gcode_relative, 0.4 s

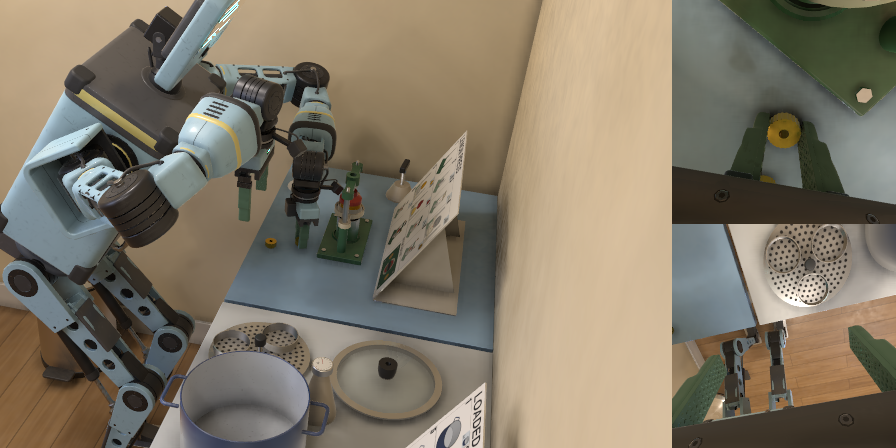R 385 -226 329, 0 0 -100, 0 -100 0, 110. L 421 133 18, -1 0 -100, 43 -90 0, 27. Base. Camera 713 -1543 1132, -11 84 -53, 98 18 9

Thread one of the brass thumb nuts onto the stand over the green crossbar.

T2 G91 G1 X7.7 Y9.1 Z74.8 A0.1 B0.3 C15.9 S20.9
